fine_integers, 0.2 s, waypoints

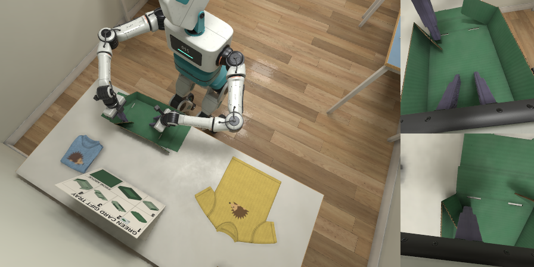R 575 -129 34, 3 15 -99, -98 -19 -6, 0. L 476 2 20, 10 -61 -79, -99 -16 0, 35. Base. Camera 748 524 1196, -30 -20 -93, -60 80 3
57521,-12899,3382,-23240,18995,1060,0,47585,223,1966,20029,-16992,6978,3522,0,0,0

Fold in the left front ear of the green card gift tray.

57589,-12985,3296,-23214,18977,1060,11,47425,270,1375,20096,-17009,6845,3544,10,3,1
